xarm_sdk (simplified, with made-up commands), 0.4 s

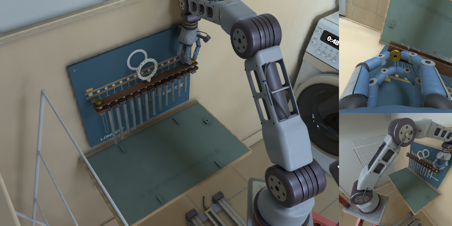R 648 -534 354, 1 -1 -100, 39 92 0, 18, tips 19 -17 146, 18 17 146, -18 6 141, -18 -5 141. Base. Camera 505 582 1165, 14 -69 -71, -98 -19 -1
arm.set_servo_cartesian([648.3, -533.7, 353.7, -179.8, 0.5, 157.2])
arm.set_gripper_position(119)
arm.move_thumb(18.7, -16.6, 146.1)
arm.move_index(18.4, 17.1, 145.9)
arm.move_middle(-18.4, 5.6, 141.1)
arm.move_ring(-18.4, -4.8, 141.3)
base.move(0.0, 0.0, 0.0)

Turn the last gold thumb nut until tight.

arm.set_servo_cartesian([636.4, -543.2, 354.6, -180.0, 0.5, 104.5])
arm.set_gripper_position(22)
arm.move_thumb(18.6, -2.2, 141.2)
arm.move_index(18.4, -1.8, 138.4)
arm.move_middle(-18.4, -0.1, 139.4)
arm.move_ring(-18.4, 1.0, 139.5)
